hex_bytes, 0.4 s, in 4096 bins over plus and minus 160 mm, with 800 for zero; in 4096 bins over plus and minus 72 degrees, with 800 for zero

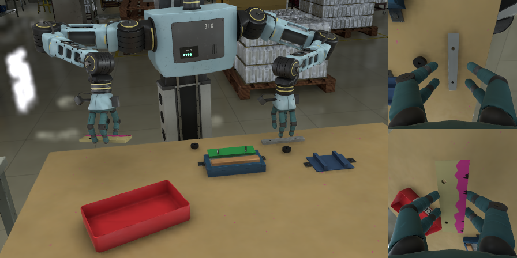R -293 501 1068, -1 97 -25, 23 24 94, 44, tips 18 -30 131, 19 30 131, -19 30 131, -19 -30 131. L 284 581 1241, 0 100 0, -11 0 99, 51, tips 19 34 131, 19 -34 131, -19 -34 131, -19 34 131. Base. Camera 1412, -2 42 91, 100 5 0

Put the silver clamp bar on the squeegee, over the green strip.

800800800800800800BDA8008008008008008008008008008008008007F780280D80280580289D800800800800800800800800800800800800800800800
